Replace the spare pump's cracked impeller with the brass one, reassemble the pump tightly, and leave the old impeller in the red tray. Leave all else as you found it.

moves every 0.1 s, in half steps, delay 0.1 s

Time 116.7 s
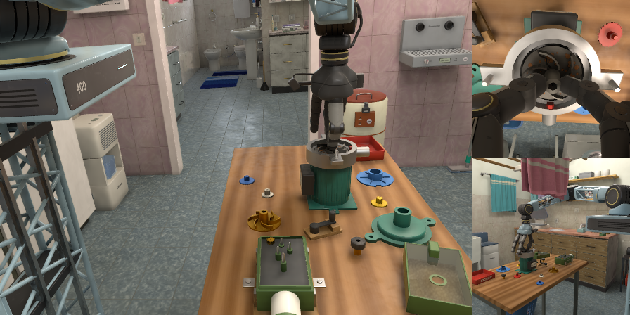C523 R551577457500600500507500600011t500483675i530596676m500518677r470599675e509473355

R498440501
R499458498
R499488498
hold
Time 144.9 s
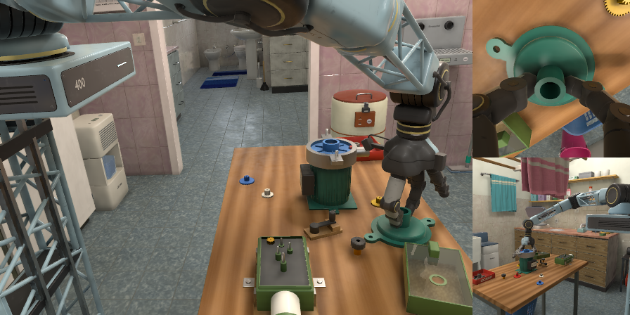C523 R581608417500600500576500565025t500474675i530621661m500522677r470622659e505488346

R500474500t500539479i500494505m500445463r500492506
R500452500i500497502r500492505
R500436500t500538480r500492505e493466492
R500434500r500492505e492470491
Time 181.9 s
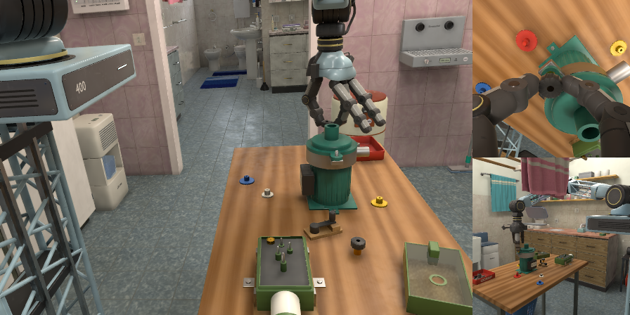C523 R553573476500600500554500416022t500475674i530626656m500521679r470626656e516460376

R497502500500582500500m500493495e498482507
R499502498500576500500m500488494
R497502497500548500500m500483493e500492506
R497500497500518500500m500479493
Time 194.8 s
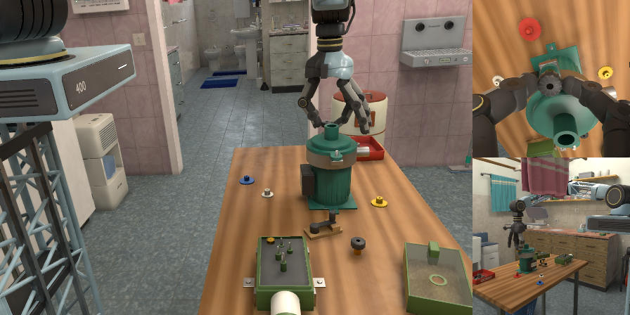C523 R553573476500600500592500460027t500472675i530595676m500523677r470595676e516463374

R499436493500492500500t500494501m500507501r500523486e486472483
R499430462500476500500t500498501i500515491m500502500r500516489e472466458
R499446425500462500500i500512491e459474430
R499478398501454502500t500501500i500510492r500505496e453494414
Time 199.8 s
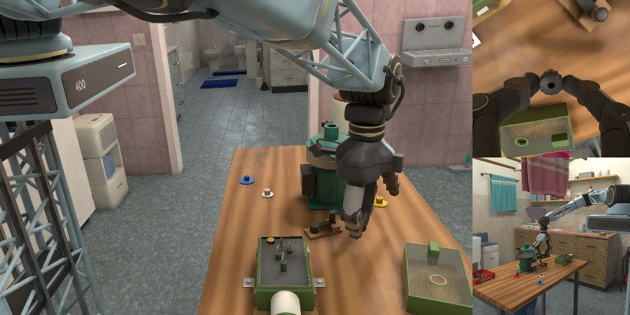C523 R553599401500600500558500582022t500476676i530626655m500521680r470626655e482481323

hold
hold
R498460501
R500422500500494500500e485450495
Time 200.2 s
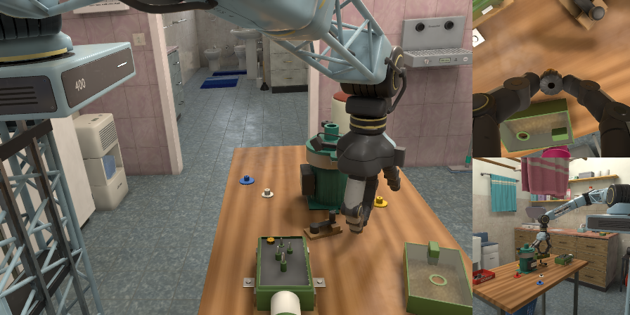C523 R553597401500600500558500582022t500476676i530626655m500521680r470626655e482480323

R504404502500468500500e487450498
R508408506500438500500e491454502
R516410513500424500500e501456510
R521412519498422501500e505462512
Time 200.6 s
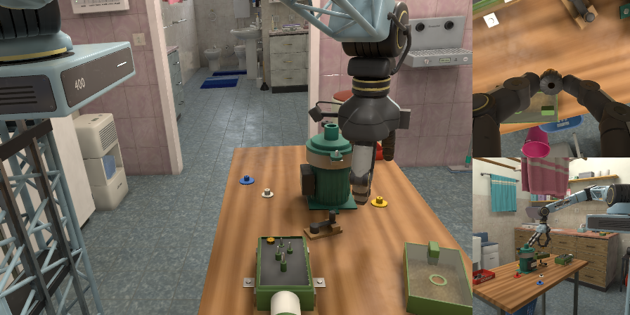C523 R554579402500600500537500593022t500476676i530626655m500521680r470626655e479470322

R526410525498420501500e511468516
R528414529500420500500e515472521
R528414536500418500500e521476524
R526416543500418500500e523476527
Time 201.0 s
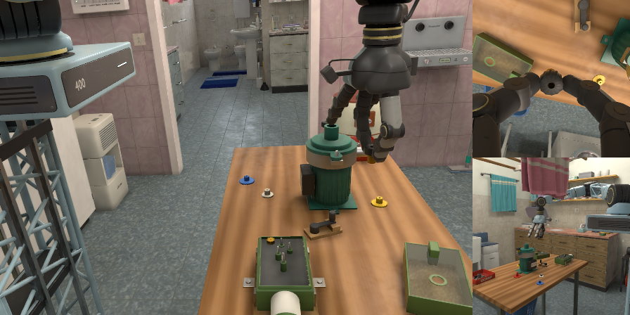C523 R558560406500600500478500598022t500476676i530626655m500521680r470626655e481462325

R523416549500416500500e527478532
R517418559498412501500e531484534
R498430575498408501500e535486538
R480450588500402500500e537498537
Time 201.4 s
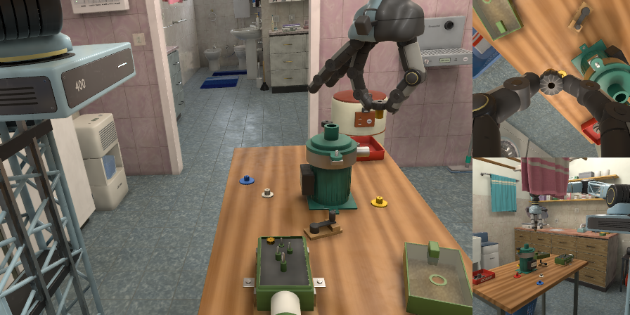C523 R563542417500600500424500565022t500476676i530626655m500521680r470626655e486458332

R459500585500398500500e532520525
R446550570500398500500e527544513
R451588547500400500500e522562505
R464600528501406502500e517570498
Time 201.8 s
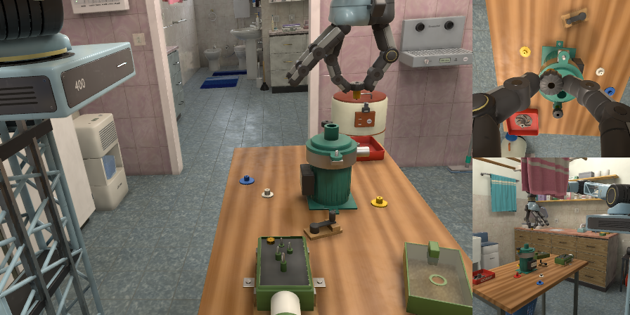C523 R555541434500600499400500496022t500476676i530626655m500521680r470626655e493462337

R476600515501414502500e513570497
R487590506502424499500e509562498
R494570502502448499500e505548496
R497548500500472500500e503532497
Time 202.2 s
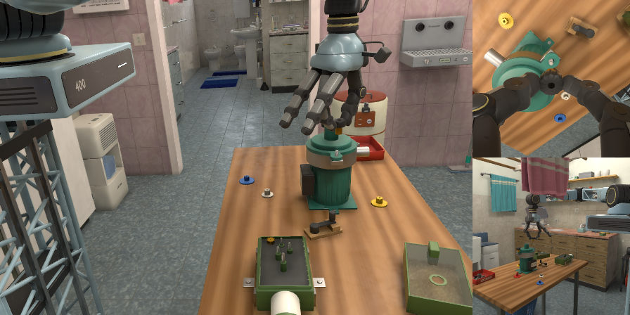C523 R550562438500600500423500436022t500476676i530626655m500521680r470626655e497476337

R500524500e502514499
R500508500500498500500e499500498
R500498500e497498497
hold
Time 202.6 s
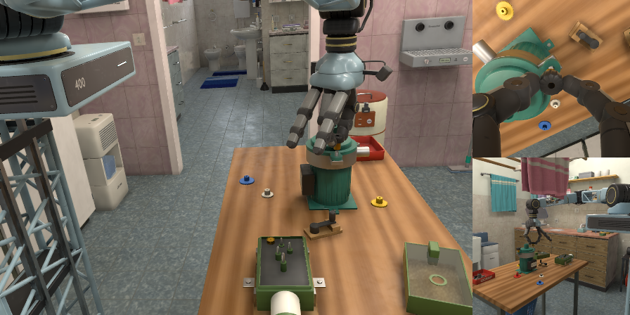C523 R550568438500600500433500426022t500476676i530626655m500521680r470626655e497480337

hold
R500502500
R500506500
R500510500
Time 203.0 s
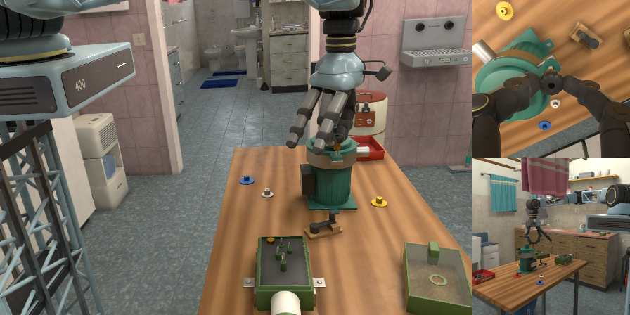C523 R550569438500600500432500426022t500476676i530626655m500521680r470626655e497480337

R500510500
R500506500
hold
hold
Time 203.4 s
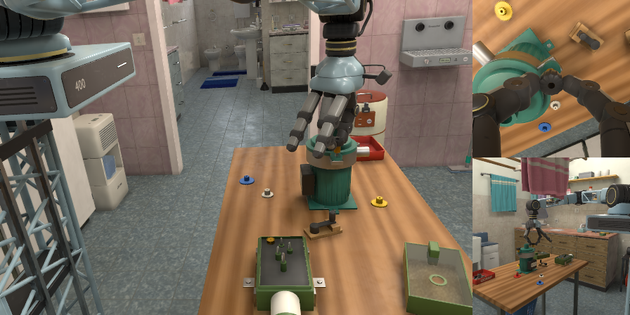C523 R550570438500600500432500426022t500476676i530626655m500521680r470626655e497481337

R500490500
R500482500
hold
R499500498
hold
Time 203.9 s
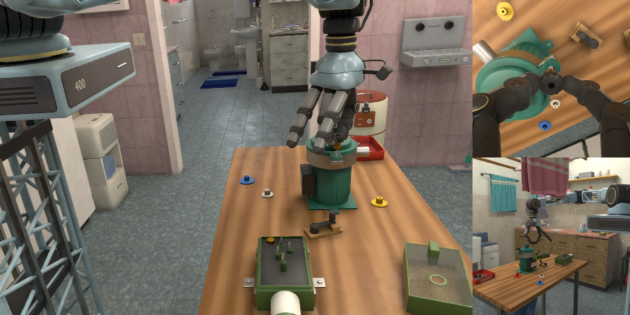C523 R550568438500600500432500426022t500476676i530626655m500521680r470626655e497479337

hold
hold
R500502503
R500504503
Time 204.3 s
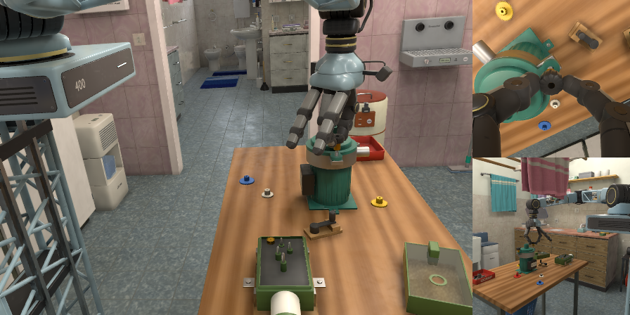C523 R549569438500600500432500426022t500476676i530626655m500521680r470626655e497480337

R500508500e501510502
R500512500e499516496
Re501506502
R500502500
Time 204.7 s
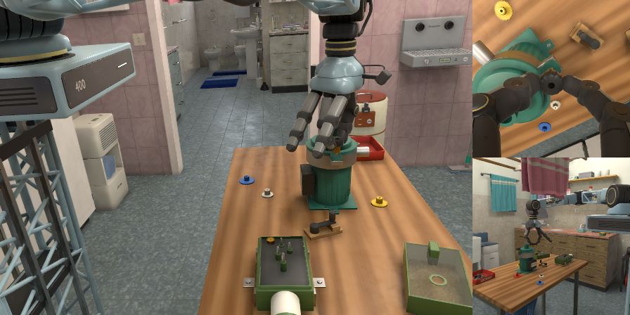C523 R550570439500600500432500426022t500476676i530626655m500521680r470626655e497481337

hold
hold
R500504500
R500510500500506500500
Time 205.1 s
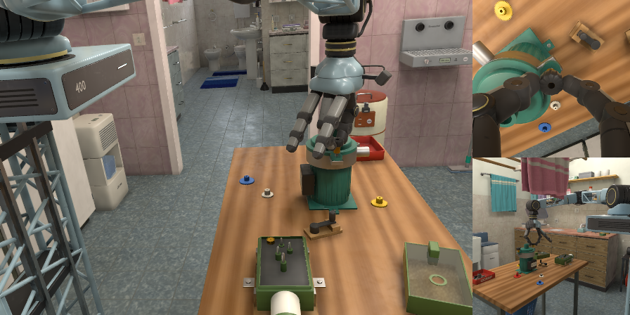C523 R549571439500600500432500426022t500476676i530626655m500521680r470626655e497481338

R500508500500534500500e501506502
R500502500500564500500e501504502
R500500500500578500500e501502502
R500500500500580500500e501500502
